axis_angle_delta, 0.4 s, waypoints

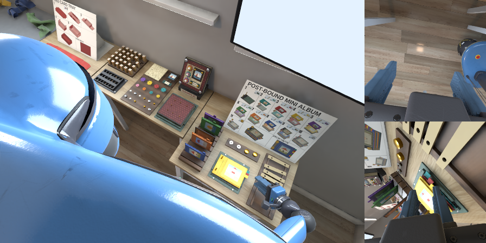R 398 -189 73, 42 66 -62, -53 -37 -76, 26. L 258 698 200, 0 0 -100, 0 -100 0, 94. Base. Camera 85 35 938, 40 25 -88, 54 -84 0

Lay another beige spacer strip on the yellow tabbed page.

right position: 2.1 -2.6 -0.5; rotation: -0.47 0.64 -0.60 25.3
base: 0.0 0.0 0.0
